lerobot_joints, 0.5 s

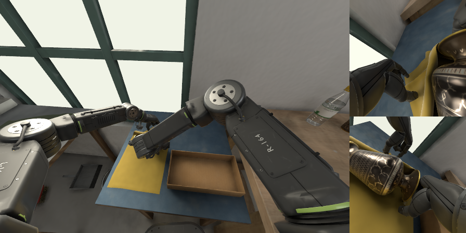R joints 100 -8 -124 96 -111 81 -40, 454 58 15, 0 0 -100, 86 -51 0, 18, tips 13 17 105, 13 60 105, 5 36 62, -8 34 55, -18 33 50. L joints 82 36 -101 80 97 -37 -17, 594 104 17, 0 0 -100, -56 83 0, 25, tips 13 -13 105, 13 -65 105, 5 -36 62, -8 -34 56, -18 -33 50. Torso joints 667. Base. Camera 137 -1 542, 73 -3 -69, -4 -100 0
{"right_j1.pos": 99.7, "right_j2.pos": -7.8, "right_j3.pos": -124.2, "right_j4.pos": 96.3, "right_j5.pos": -111.0, "right_j6.pos": 80.7, "right_j7.pos": -39.5, "right_grip.pos": 23, "right_thumb_x.pos": 12.6, "right_thumb_y.pos": 17.5, "right_thumb_z.pos": 104.8, "right_index_x.pos": 12.9, "right_index_y.pos": 60.4, "right_index_z.pos": 105.4, "right_middle_x.pos": 5.1, "right_middle_y.pos": 36.3, "right_middle_z.pos": 62.0, "right_ring_x.pos": -8.4, "right_ring_y.pos": 34.3, "right_ring_z.pos": 55.1, "right_little_x.pos": -18.1, "right_little_y.pos": 32.7, "right_little_z.pos": 50.0, "left_j1.pos": 81.8, "left_j2.pos": 36.0, "left_j3.pos": -101.3, "left_j4.pos": 80.1, "left_j5.pos": 96.6, "left_j6.pos": -37.0, "left_j7.pos": -17.1, "left_grip.pos": 32, "left_thumb_x.pos": 12.5, "left_thumb_y.pos": -12.9, "left_thumb_z.pos": 104.7, "left_index_x.pos": 12.6, "left_index_y.pos": -65.3, "left_index_z.pos": 105.1, "left_middle_x.pos": 5.2, "left_middle_y.pos": -36.4, "left_middle_z.pos": 62.2, "left_ring_x.pos": -8.2, "left_ring_y.pos": -34.0, "left_ring_z.pos": 55.6, "left_little_x.pos": -17.7, "left_little_y.pos": -32.7, "left_little_z.pos": 49.8, "t1.pos": 666.9, "forward.pos": 0.0, "left.pos": 0.0, "turn_left.pos": 0.0}

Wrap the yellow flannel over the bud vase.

{"right_j1.pos": 99.7, "right_j2.pos": -7.8, "right_j3.pos": -124.2, "right_j4.pos": 96.3, "right_j5.pos": -111.1, "right_j6.pos": 80.7, "right_j7.pos": -39.4, "right_grip.pos": 9, "right_thumb_x.pos": 12.7, "right_thumb_y.pos": 26.5, "right_thumb_z.pos": 104.8, "right_index_x.pos": 13.0, "right_index_y.pos": 53.2, "right_index_z.pos": 105.5, "right_middle_x.pos": 5.0, "right_middle_y.pos": 36.0, "right_middle_z.pos": 61.5, "right_ring_x.pos": -8.4, "right_ring_y.pos": 34.2, "right_ring_z.pos": 54.6, "right_little_x.pos": -17.6, "right_little_y.pos": 32.9, "right_little_z.pos": 49.7, "left_j1.pos": 81.8, "left_j2.pos": 36.0, "left_j3.pos": -101.3, "left_j4.pos": 80.1, "left_j5.pos": 96.6, "left_j6.pos": -37.0, "left_j7.pos": -17.2, "left_grip.pos": 32, "left_thumb_x.pos": 12.6, "left_thumb_y.pos": -12.6, "left_thumb_z.pos": 104.7, "left_index_x.pos": 12.6, "left_index_y.pos": -65.6, "left_index_z.pos": 105.9, "left_middle_x.pos": 5.2, "left_middle_y.pos": -36.6, "left_middle_z.pos": 62.9, "left_ring_x.pos": -8.3, "left_ring_y.pos": -34.1, "left_ring_z.pos": 54.9, "left_little_x.pos": -17.5, "left_little_y.pos": -32.7, "left_little_z.pos": 50.0, "t1.pos": 666.9, "forward.pos": 0.0, "left.pos": 0.0, "turn_left.pos": 0.0}
